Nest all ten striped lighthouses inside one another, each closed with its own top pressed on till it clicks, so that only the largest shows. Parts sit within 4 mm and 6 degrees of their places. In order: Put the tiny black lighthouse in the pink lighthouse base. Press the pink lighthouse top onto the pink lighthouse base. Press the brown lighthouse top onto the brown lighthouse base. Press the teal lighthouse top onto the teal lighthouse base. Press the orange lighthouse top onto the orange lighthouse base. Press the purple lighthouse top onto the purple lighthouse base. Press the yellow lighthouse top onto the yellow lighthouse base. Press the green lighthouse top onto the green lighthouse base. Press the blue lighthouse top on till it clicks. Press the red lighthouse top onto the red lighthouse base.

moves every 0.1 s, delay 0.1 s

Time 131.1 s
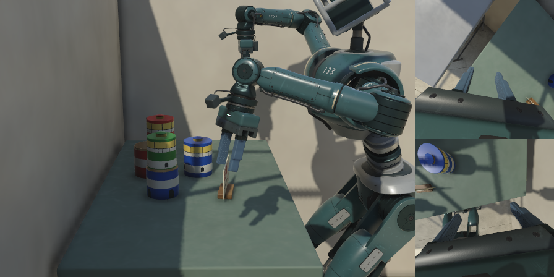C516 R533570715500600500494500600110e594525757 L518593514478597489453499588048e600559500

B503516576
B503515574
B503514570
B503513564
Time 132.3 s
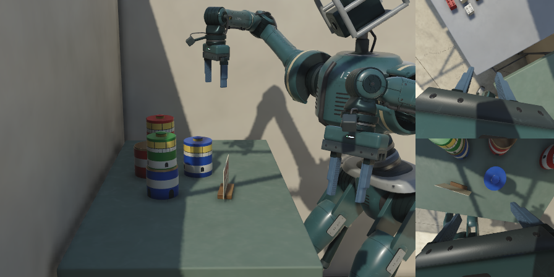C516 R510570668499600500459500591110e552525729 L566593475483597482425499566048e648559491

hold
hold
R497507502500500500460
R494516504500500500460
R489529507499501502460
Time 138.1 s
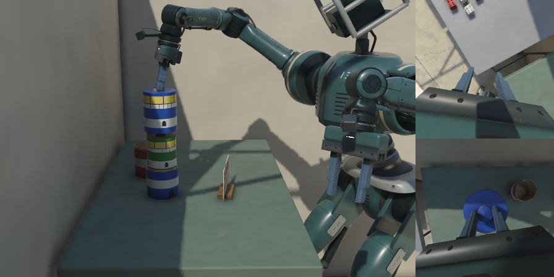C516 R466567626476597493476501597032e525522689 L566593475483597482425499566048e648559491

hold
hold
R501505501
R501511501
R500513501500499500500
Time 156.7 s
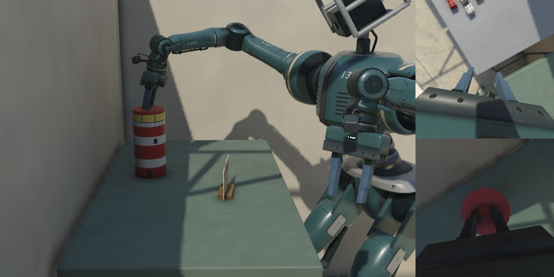C516 R451591676475597506527501596033e527535712 L567593475483597482425499566048e648559491

R500493500
R501492500
hold
hold
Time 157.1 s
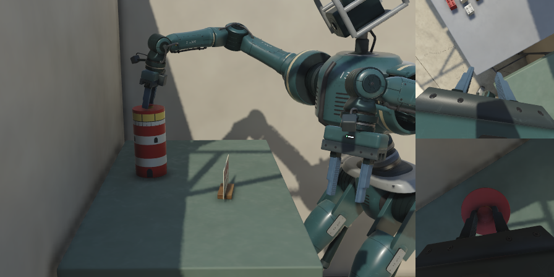C516 R451590676477597506527501596033e527535712 L566593475483597482425499566048e648559491

hold
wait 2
R500499500
R500502500
R501502500
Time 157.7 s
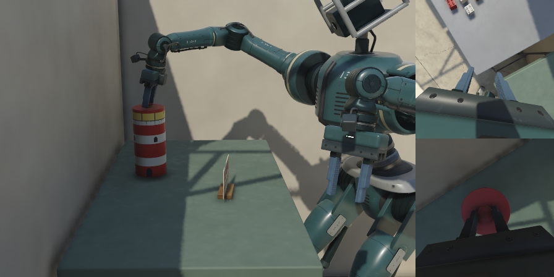C516 R450590676477597506527501596033e527535712 L566593475483597482425499566048e648559491

R501500500500500500522
hold
hold
hold
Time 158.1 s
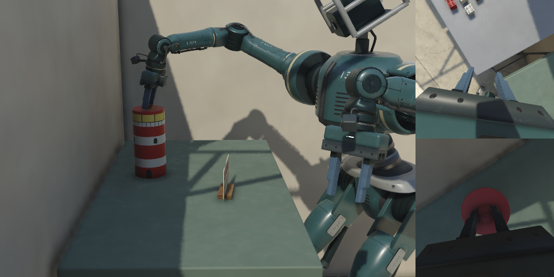C516 R450591676477597506527501596033e527535712 L566593475483597482425499566048e648559491

hold
hold
hold
hold
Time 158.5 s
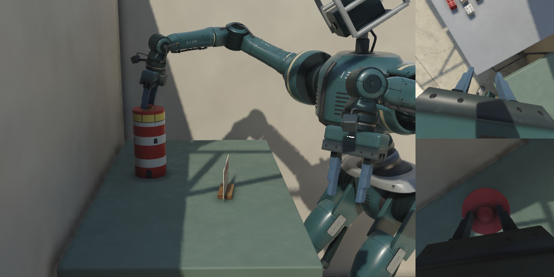C516 R450590676477597506527501596055e527535712 L566593475483597482425499566048e648559491

hold
hold
R501492500
R504481500
R514468499e509492506
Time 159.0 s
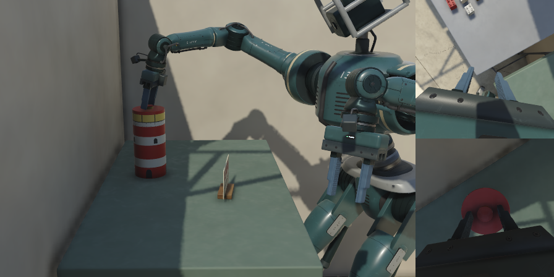C516 R451588676477597506527501596055e528534712 L566593475483597482425499566048e648559491

R526462498e515491513
R540467498e521494521
R549477497e523499526
R549489498
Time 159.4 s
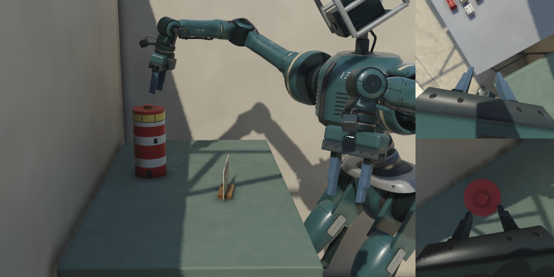C516 R464574675476597506527501596055e536532720 L567593475483597482425499566048e648559491

R542496499
R530501500
R518503501
R508503501
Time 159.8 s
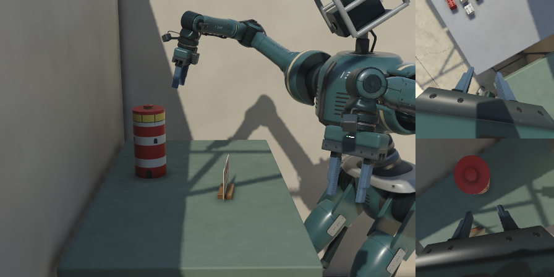C516 R479572675476597506527501596055e542534727 L567593475483597482425499566048e648559491

hold
hold
hold
hold
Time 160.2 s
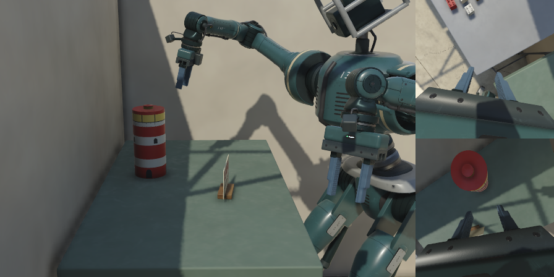C516 R481573675476597506527500596055e542535727 L566593475483597482425499566048e648559491

hold
hold
hold
hold
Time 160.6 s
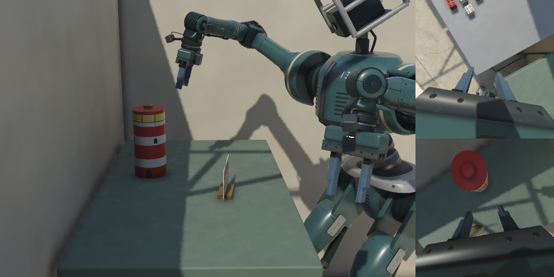C516 R481573675476597506527500596055e542535727 L566593475483597482425499566048e648559491

hold
hold
hold
hold
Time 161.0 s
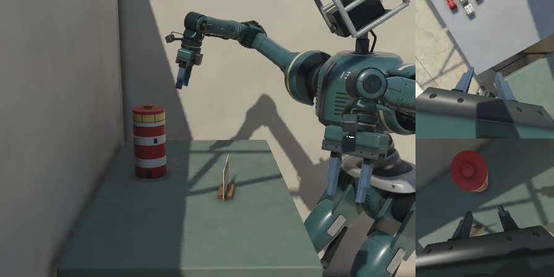C516 R481573675476597506527500596055e542535727 L566593475483597482425499566048e648559491

done
